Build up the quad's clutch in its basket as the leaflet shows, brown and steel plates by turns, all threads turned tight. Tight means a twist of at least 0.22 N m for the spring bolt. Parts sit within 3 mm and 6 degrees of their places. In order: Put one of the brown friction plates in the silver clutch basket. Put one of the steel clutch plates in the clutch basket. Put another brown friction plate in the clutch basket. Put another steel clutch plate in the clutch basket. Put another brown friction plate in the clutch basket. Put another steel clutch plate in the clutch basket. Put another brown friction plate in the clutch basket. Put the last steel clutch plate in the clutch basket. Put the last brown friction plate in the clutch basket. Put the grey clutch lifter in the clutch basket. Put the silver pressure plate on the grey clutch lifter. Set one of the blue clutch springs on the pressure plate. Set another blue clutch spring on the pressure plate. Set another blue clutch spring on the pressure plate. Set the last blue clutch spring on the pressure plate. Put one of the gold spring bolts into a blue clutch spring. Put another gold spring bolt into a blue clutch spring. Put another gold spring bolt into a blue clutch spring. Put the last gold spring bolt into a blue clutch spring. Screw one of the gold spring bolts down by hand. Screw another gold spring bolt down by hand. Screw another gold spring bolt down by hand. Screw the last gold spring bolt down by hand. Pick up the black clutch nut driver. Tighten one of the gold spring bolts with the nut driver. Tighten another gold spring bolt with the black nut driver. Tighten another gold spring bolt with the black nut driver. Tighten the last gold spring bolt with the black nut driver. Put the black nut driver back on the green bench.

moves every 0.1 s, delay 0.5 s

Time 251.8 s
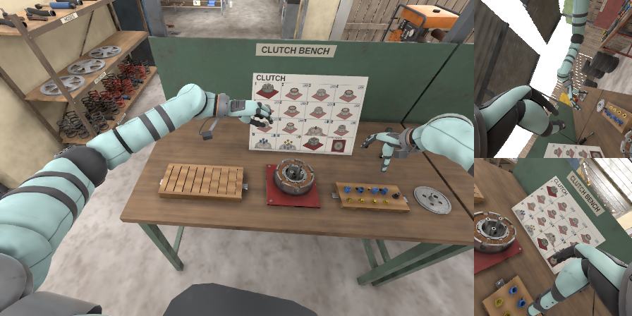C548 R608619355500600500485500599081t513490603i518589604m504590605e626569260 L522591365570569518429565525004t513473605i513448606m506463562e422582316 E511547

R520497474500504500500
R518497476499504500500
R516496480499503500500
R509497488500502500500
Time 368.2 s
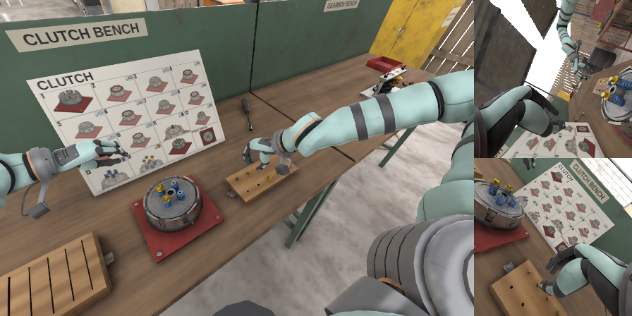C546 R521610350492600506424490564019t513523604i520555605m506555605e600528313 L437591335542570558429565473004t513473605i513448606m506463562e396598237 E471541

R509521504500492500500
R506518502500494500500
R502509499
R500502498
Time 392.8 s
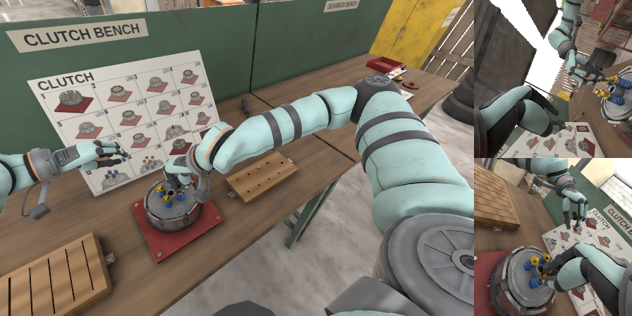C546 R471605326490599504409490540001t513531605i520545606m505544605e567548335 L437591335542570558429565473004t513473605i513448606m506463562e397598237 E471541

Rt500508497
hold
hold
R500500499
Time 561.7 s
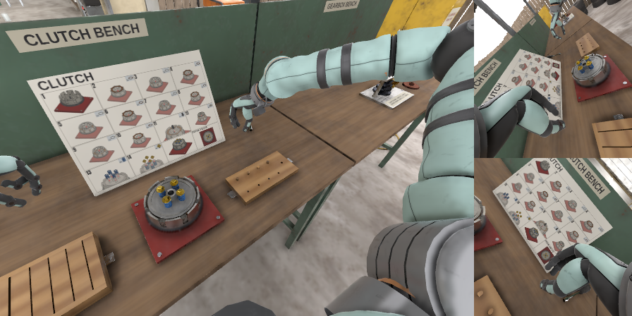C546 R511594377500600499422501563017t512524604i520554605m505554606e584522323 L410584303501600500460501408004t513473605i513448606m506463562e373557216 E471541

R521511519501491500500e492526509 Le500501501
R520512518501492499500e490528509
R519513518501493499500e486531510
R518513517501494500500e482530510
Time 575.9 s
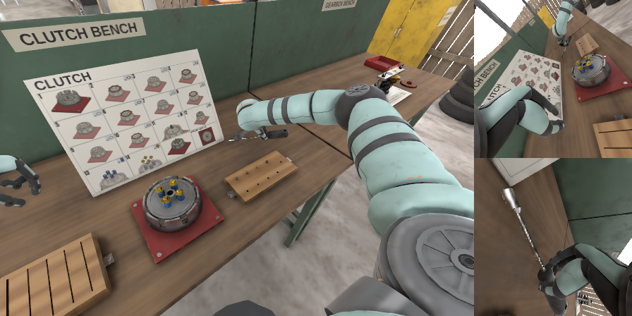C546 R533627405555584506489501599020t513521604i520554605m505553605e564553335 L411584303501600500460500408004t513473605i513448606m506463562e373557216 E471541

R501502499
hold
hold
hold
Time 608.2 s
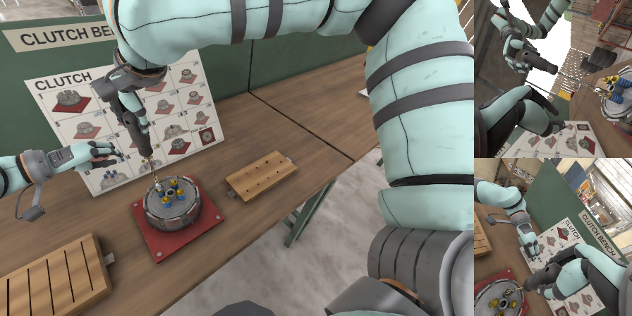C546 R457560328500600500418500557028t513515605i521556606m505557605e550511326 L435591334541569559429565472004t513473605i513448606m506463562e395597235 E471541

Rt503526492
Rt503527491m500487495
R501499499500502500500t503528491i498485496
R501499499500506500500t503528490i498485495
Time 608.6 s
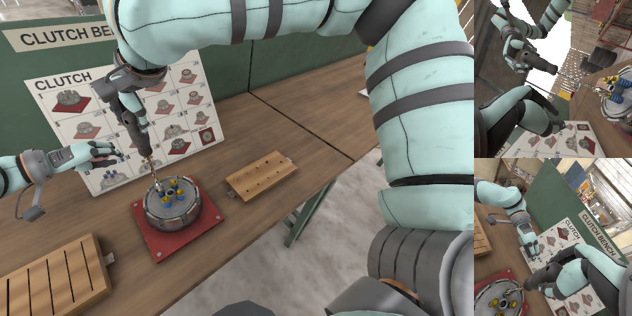C546 R457560328500600500418500557025t513518604i520556605m506556605e550511326 L435591334541569559429565472004t513473605i513448606m506463562e395597235 E471541

R501499499500511500500t503529490
R501500499500514500500t503530489m499486494
R501500499500515500500t504531488i497484494m499485494
R501500499500515500500t505533487
R501501499500514500500t507533487m498484493
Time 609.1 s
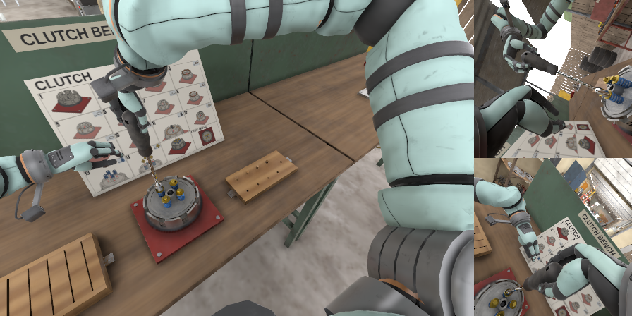C546 R457560328500600500419500558025t512518604i521556605m506556605e550511326 L435591334541569559429565472004t513473605i513448606m506463562e395597235 E471541

R501501499500511500500t509533487
R501501499500507500500t511533487
hold
Rt514533487m500483492
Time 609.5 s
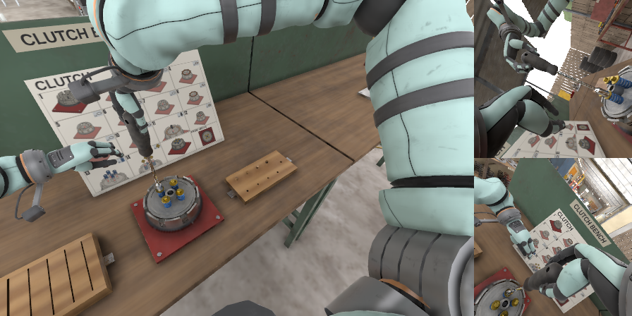C546 R457560328500600500432500573025t510518604i521555605m506556605e547507324 L435591334541569559429565472004t513473605i513448606m506463562e395597235 E471541

hold
hold
R501500499500503500500t515533487i496484495
R501500499500506500500
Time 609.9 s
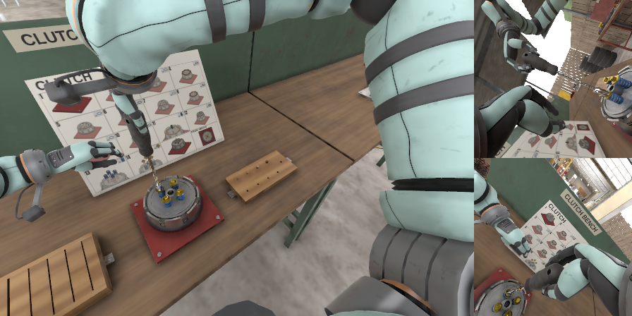C546 R457561328500600500444500583024t506519604i521554605m505557605e544504322 L435591334541569559430565473004t513473605i513448606m506463562e395597235 E471541

R501501499500508500500
R501501499500509500500t517533487i497484494m498482493
R502501499499509499500
R502501500499507499500t519534486m498482492
R501501500500504500500
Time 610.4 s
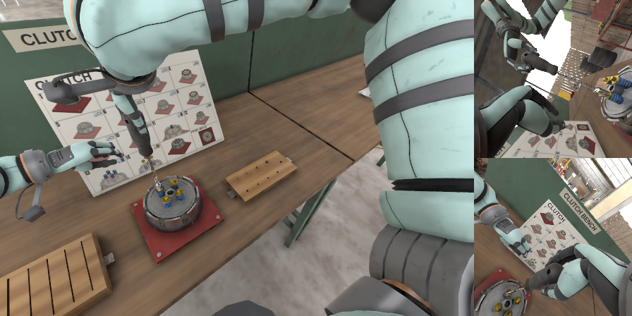C546 R457561328500600500446499584024t506519604i521554605m506557605e543503321 L435591334541569559429565472004t513473605i513448606m506463562e395597235 E471541

hold
R502500499500502500500t520534485i495483493
hold
hold
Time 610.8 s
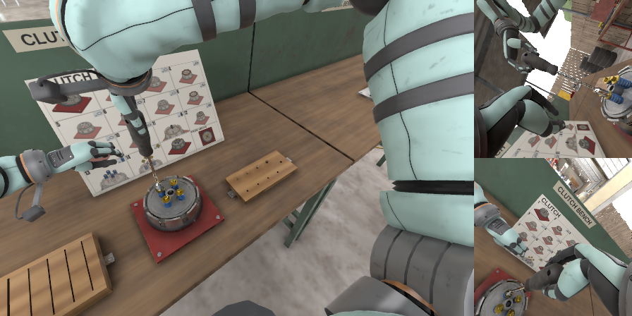C546 R457561328500600500455500589024t505519604i521554605m506557605e541501319 L435591334541569559429565473004t513473605i513448606m506463562e395597235 E471541

Rt514526491i496486495m499486494
Rt506509499i498495499m500495499
Rt500499500i500501500m500501500
Rt501499500
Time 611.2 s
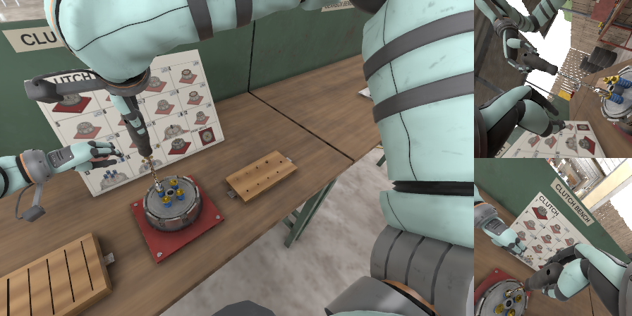C546 R457561328500600500458500591023t506520604i522554605m505557605e540501319 L435591334541569559429565472004t513473605i513448606m506463562e395597235 E471541

Rt501498500i500502500m500502500
Rt502498500i500502500m500503500
Rt503495500i500507500m500506500
R501499499t506491500i500512499m500510500
Rt506494501i498510500m500507500
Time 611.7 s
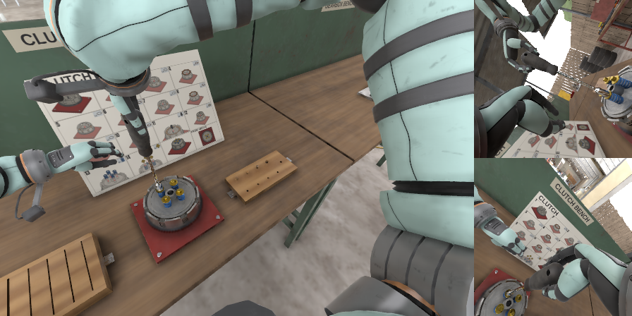C546 R457561328500600500458500591026t505518604i522556606m505558605e540501319 L435591334541569559429565472004t513473605i513448606m506463562e395597235 E471541

Rt504497501i498505500
R501499499500499500500t502500501
R501498499500496500500t501501500i499499500
R501498499500493500500t501501500
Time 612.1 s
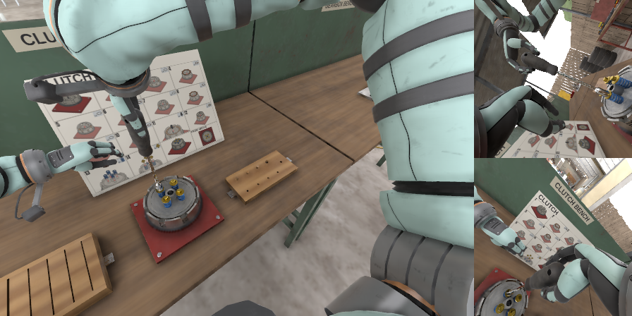C546 R457561328500600500459500591034t507515604i523561606m505562605e540501318 L435591334541569559429565472004t513473605i513448606m506463562e395597235 E471541

R501498499500489500500
R501498499500486500500
R502498500500485500500
R501497500500485500500
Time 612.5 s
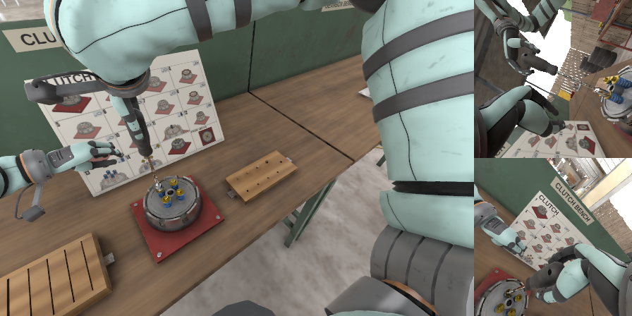C546 R457561328500600500457500590045t512510605i521568605m505568605e540501318 L435591334541569559429565472004t513473605i513448606m506463562e395597235 E471541

R501497499500488500500
R501498499500491501500t500503500i500497500m500497500
R501498499500495501500t500505500i500495500m500495500
Ri500495500m500495500
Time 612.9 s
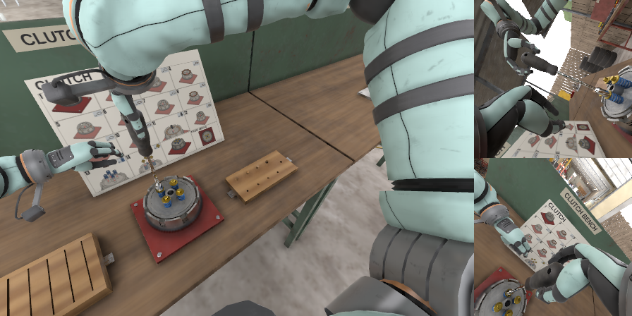C546 R457561327500600500442500581044t512511604i520568605m505568605e544504321 L435591334541569559429565472004t513473605i513448606m506463562e395597235 E471541

Rt500505500i500495500m500495500
Rt500504500i500495500m500495500
Rt500504500i500495500m500495500
Rt500504500i500495500m500495500
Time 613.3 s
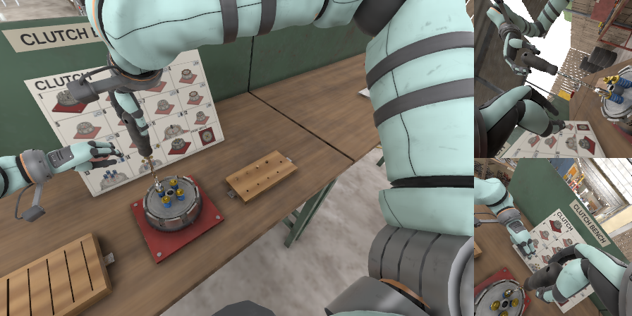C546 R457560328500600500429500571042t512512604i520566605m505566605e548508324 L435591334541569559429565472004t513473605i513448606m506463562e395597235 E471541

Rt500499500m501500500
Rt501512497i499494498m500495498
Rt503525492i498489496m499489495
Rt504534487i498485495m499485494
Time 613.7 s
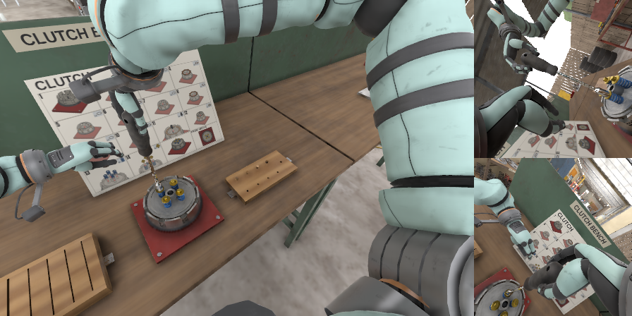C546 R457560328500600500429500570031t512517605i520560605m505560605e548508324 L435591334541569559429565472004t513473605i513448606m506463562e395597235 E471541

R501495499
R501491499500499500500i498483495m500485494
R503489498500497500500
R506490498500493500500m499484494
R510492498500485500500
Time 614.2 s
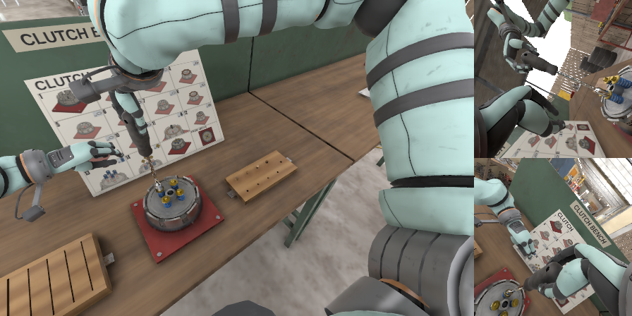C546 R457560328500600500429500570026t512519604i520558605m505558605e548508324 L435591334541569559429565472004t513473605i513448606m506463562e395597235 E471541

R514495498500478500500
R518497498500473500500
R520497497500470500500
R520497496500469500500
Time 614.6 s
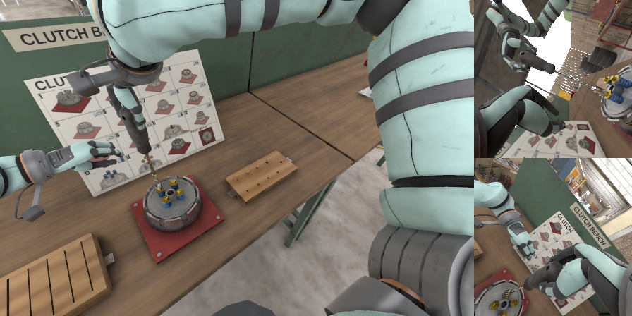C546 R458558327500600500427500569025t512520604i521558605m506558605e549507324 L435591334541569559429565472004t513473605i513448606m506463562e395597235 E471541

R518498496500471500500
R511500497499482500500
R504501498499494499500
R501501499
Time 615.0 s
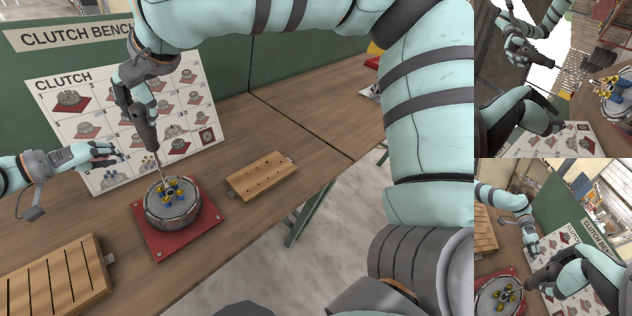C546 R463556327500600500410500543025t512520604i521557605m504557605e559513327 L435591334541569559429565472004t513473605i513448606m506463562e395597235 E471541

R500500499
hold
hold
hold
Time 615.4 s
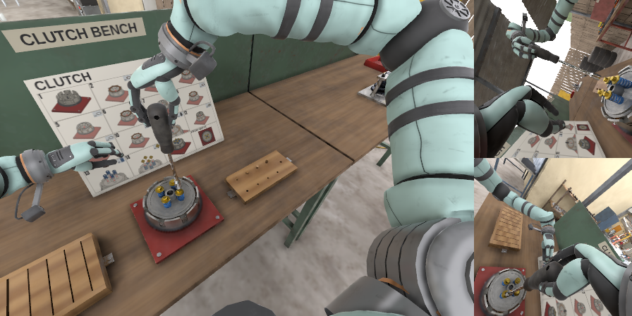C546 R470556326499600500400499505025t512520604i521557605m504557605e566521329 L435591334541569559429565472004t513473605i513448606m506463562e395597235 E471541

hold
hold
hold
hold
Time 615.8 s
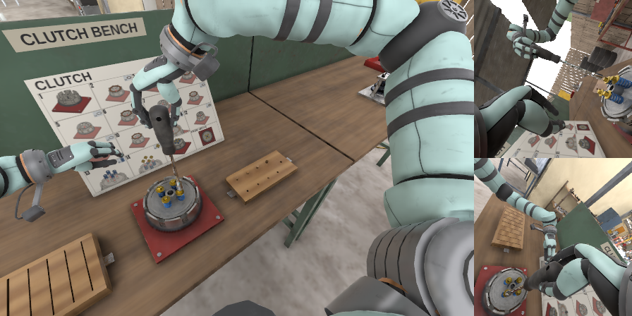C546 R470557326500600500400500505025t512520604i521557605m504557605e567521329 L435591334541569559429565472004t513473605i513448606m506463562e395597235 E471541

R500500499500500501500
R500502499
R500502499500500501500
R500502499499500501500
R501502499
R501502499
R500501499500503500500i497482494
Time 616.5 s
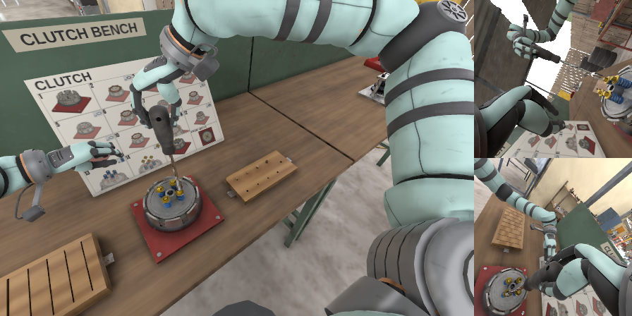C546 R470557326500600500400500505025t512520604i521557605m504557605e567521329 L435591334541569559429565472004t513473605i513448606m506463562e395597235 E471541

R500500499500506500500
R501500499501510500500
R501499499501512500500
R501498498500513501500
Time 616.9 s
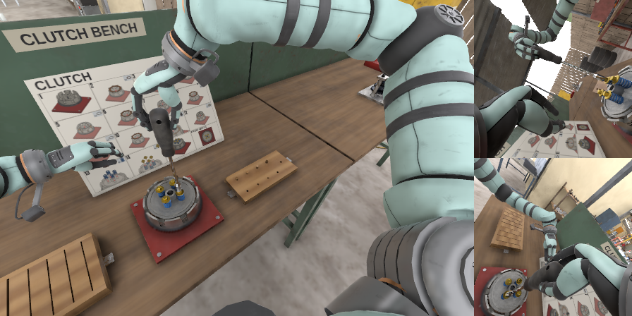C546 R470558326498600499400498505025t512520604i521557605m504557605e567523330 L435591334541569559429565472004t513473605i513448606m506463562e395597235 E471541

R500499498500513501500
R500499499500513500500
R501498499500512500500e496490496
R500498498500510500500
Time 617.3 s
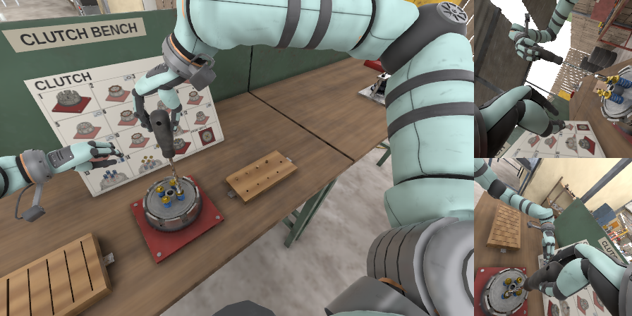C546 R470559326498600499401499514025t512520604i521557605m504557605e567521329 L435591334541569559429565472004t513473605i513448606m506463562e395597235 E471541

R500498498500508500500
R501498499500505500500
hold
hold
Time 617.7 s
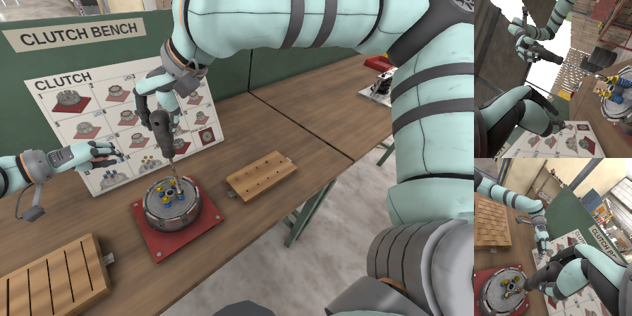C546 R470559326498600500406498533025t512520604i521557605m504557605e567518328 L435591334541569559429565472004t513473605i513448606m506463562e395597235 E471541

hold
R500501499
R500502498
R501502498500504500500
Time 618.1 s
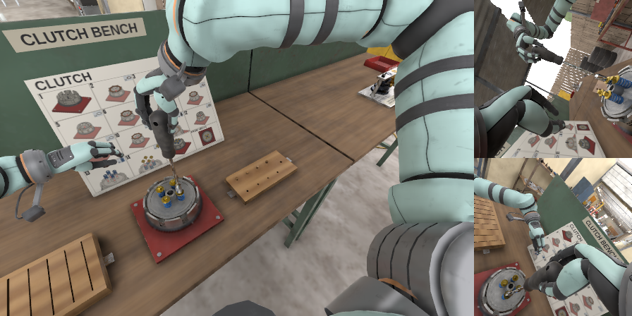C546 R470559326498600499410498544025t512520604i521557605m504557605e566515326 L435591334541569559429565472004t513473605i513448606m506463562e395597235 E471541

R501501499500508500500
R500499499501512500500
R500498499501515500500
R500499499500515500500
R501499498500515500500
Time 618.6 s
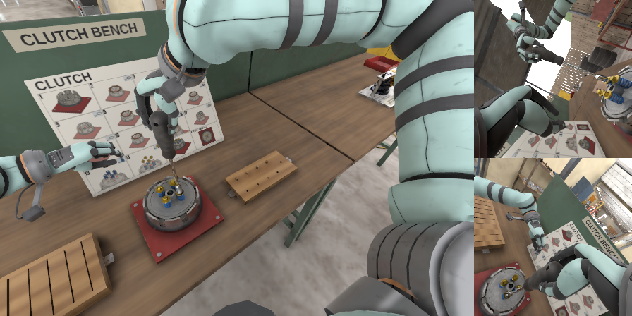C546 R470560326498600500411498545025t512520604i521557605m504557605e566515327 L435591334541569559429565472004t513473605i513448606m506463562e395597235 E471541

R501498498500516500500
R500498499500515500500
R500499499500513500500
R501499499501510500500
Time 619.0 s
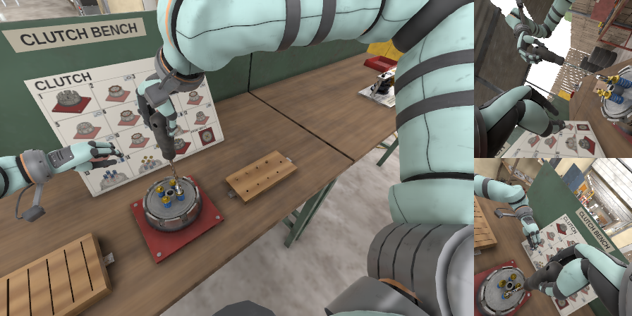C546 R470560326498600500420498559025t512520604i521557605m504557605e564512325 L435591334541569559429565472004t513473605i513448606m506463562e395597235 E471541

R501498499501505500500
hold
hold
R501499499500503501500
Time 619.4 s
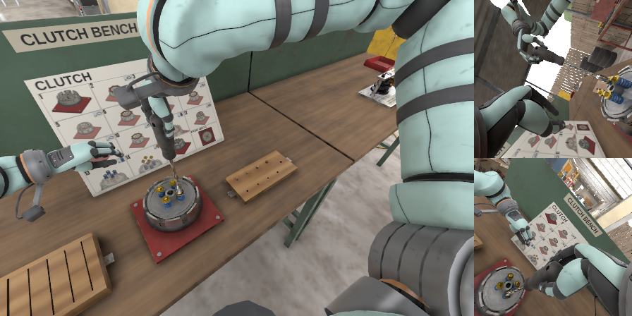C546 R470560326498600500436499577025t512520604i521557605m504557605e559507323 L435591334541569559429565472004t513473605i513448606m506463562e395597235 E471541

R501499499500505501500
R500498498500507500500
R500498498500509500500
R500499499500508500500t503531488m501485494
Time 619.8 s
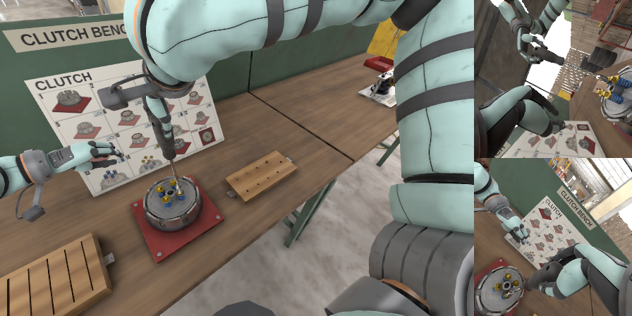C546 R470560326498600501443498582025t512520604i521557605m504557605e557505322 L435591334541569559429565472004t513473605i513448606m506463562e395597235 E471541

R501499499500505500500
R502498499500503500500
hold
hold
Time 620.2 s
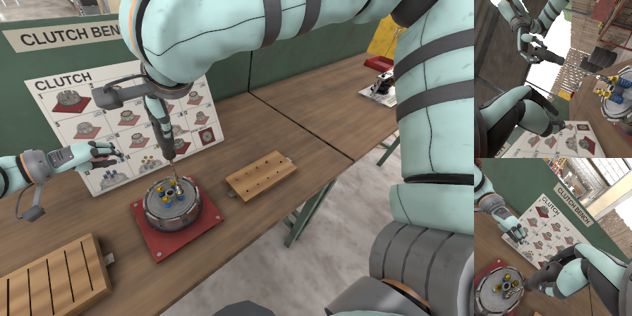C546 R470560326498600501449498586025t512520604i521557605m504557605e556504321 L435591334541569559429565472004t513473605i513448606m506463562e395597235 E471541

hold
R500499499501502500500
R500499499500505500500
R500498499500507500500
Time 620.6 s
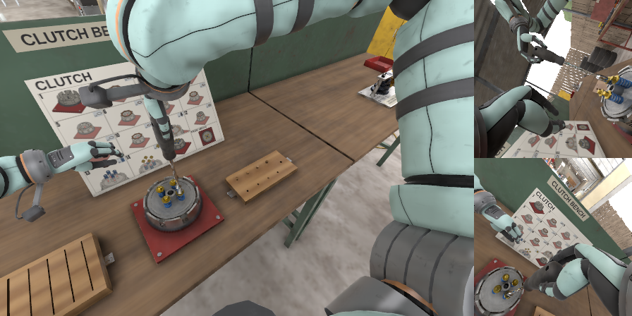C546 R470560326498600501457498590025t512520604i521557605m507557605e554502320 L435591334541569559429565472004t513473605i513448606m506463562e395597235 E471541

R501498499500508500500
R501499499500508500500
R501498499500506500500
R501498498500503500500t505532488
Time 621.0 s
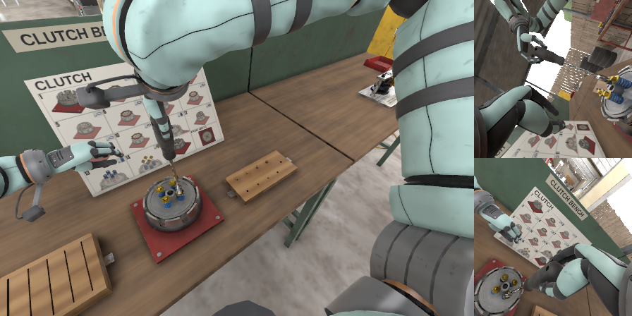C546 R470560326498600501459498591025t512520604i521557605m507558605e553502320 L435591334541569559429565472004t513473605i513448606m506463562e395597235 E471541

hold
hold
R501499499500503500500
R501499499500505500500t506532487
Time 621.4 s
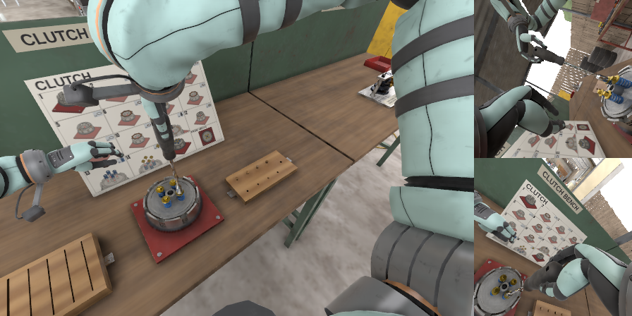C546 R470560326498600501470498595025t511520604i521557605m507558605e550499318 L435591334541569559429565472004t513473605i513448606m506463562e395597235 E471541

R500498499500507500500
R500498499500509500500
R501499499501508501500
R501499499501506501500
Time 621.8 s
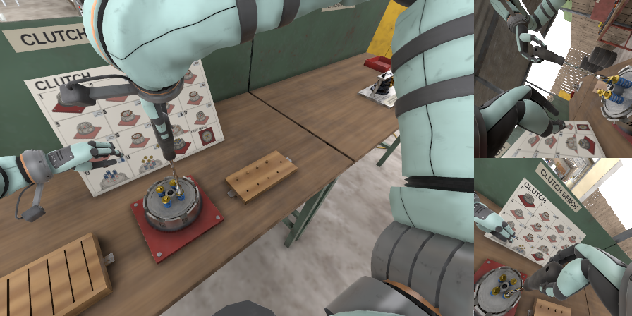C546 R470560326499600501472498596025t511520604i521557605m507558605e549499318 L435591334541569559429565472004t513473605i513448606m506463562e395597235 E471541

R501498499500503500500
hold
Rt507532487
hold
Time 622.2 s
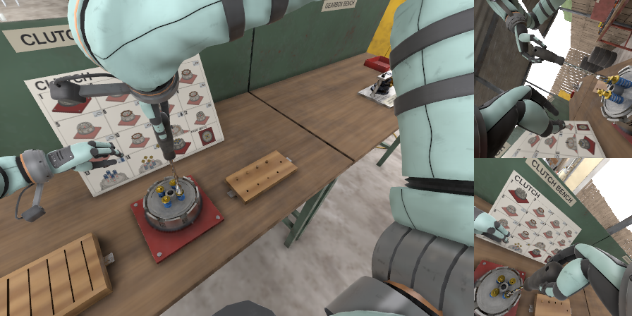C546 R470560326499600501483498599025t512519604i521557605m507557605e547497316 L435591334541569559429565472004t513473605i513448606m506463562e395597235 E471541

hold
hold
R501499499500505500500
R501499499500510500500
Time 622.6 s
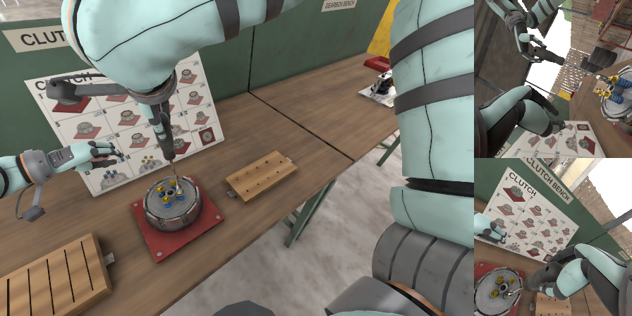C546 R470560326499600502487498599025t511520604i521557605m507558605e545496315 L435591334541569559429565472004t513473605i513448606m506463562e395597235 E471541

R501498499500513500500
R500498499500515500500t508532487i496482493m498485493
R500499498501513500500
R501499499501511500500
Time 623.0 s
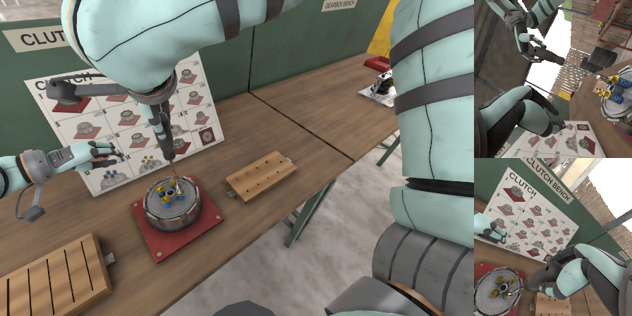C546 R470560326498600502488498599025t512519604i521557605m507557605e545496315 L435591334541569559429565472004t513473605i513448606m506463562e395597235 E471541

hold
R501498499t511532487
R501498499500501500500
hold
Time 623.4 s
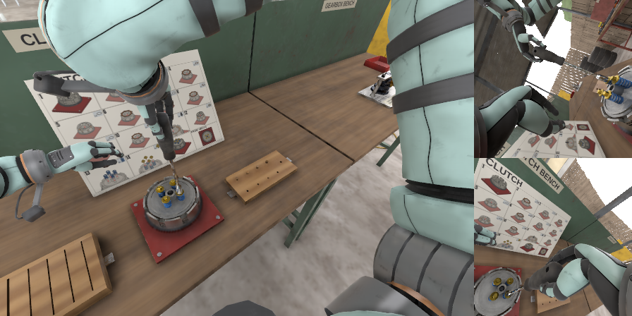C546 R470560326499600502507498600025t510520604i521557605m507558605e540493311 L435591334541569559429565472004t513473605i513448606m506463562e395597235 E471541

hold
R501498499500505500500
R501498499500510500500t512533487
R501498499500514500500
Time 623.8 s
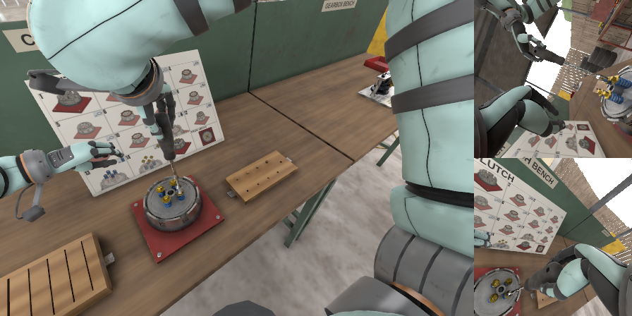C546 R470560326499600502514498599025t510520604i520557605m506558605e538491309 L435591334541569559429565472004t513473605i513448606m506463562e395597235 E471541

R501498499500516500500
R501498499501514500500
R501499499501511500500
R501498499500507501500t514533486i497483494m498483493
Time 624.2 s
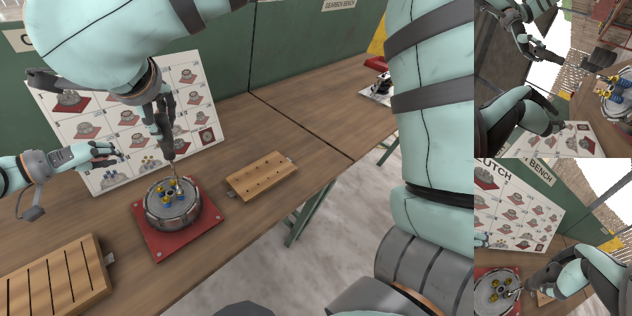C546 R470560326499600502519498598025t510520604i520557605m506558605e537491308 L435591334541569559429565472004t513473605i513448606m506463562e395597235 E471541

R502498499500504500500
hold
R501498499t516533486i498483494
hold
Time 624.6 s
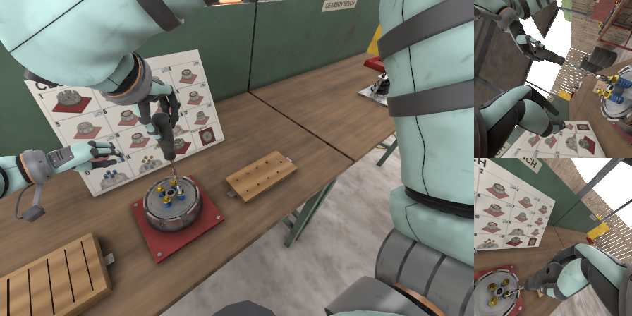C546 R470560326500600502538498593025t509520604i520556605m507558605e532489304 L435591334541569559430565472004t513473605i513448606m506463562e395597235 E471541

hold
R501498499500504500500
R501499499500506501500
R501499499500508500500
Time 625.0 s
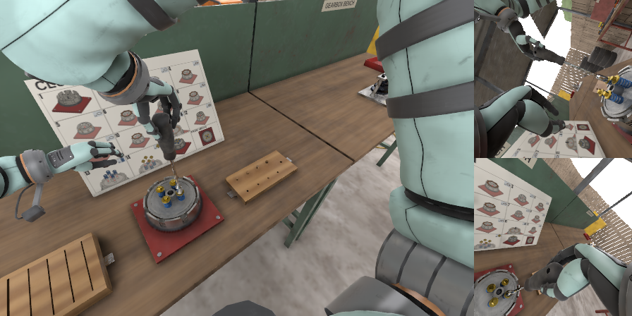C546 R470560326500600502541498591025t509520604i519557605m506558605e530488303 L435591334541569559429565472004t513473605i513448606m506463562e395597235 E471541

R501498499500510500500
R501498499500510500500
R501499499500508500500t517533485i496482493m499484493
hold
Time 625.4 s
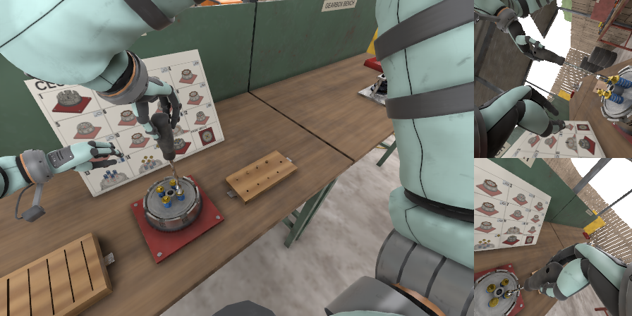C546 R470560326500600502544498590025t510519604i521556605m506558605e530488302 L435591334541569559429565472004t513473605i513448606m506463562e395597235 E471541

hold
hold
R502499499500500500500t507517495i497491497m500491497
Rt499500500i500499500m500499500
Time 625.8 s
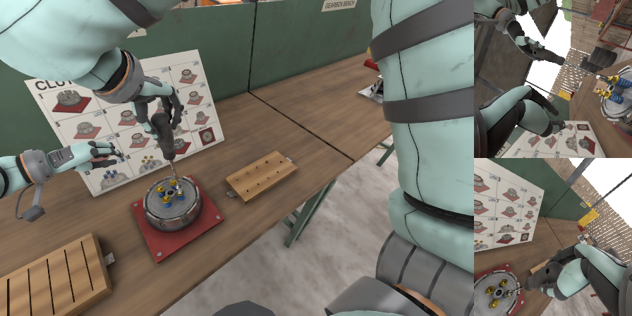C546 R470560326500600502554498584025t509520604i522556605m505558605e527488300 L435591334541569559429565472004t513473605i513448606m506463562e395597235 E471541

Rt499499500i500501500m500501500
Rt500499500i500502500m500502500
Rt501499500i500502500m500502500
Rt501498500i500503500m500502500
Rt501492500i499509500m501509500
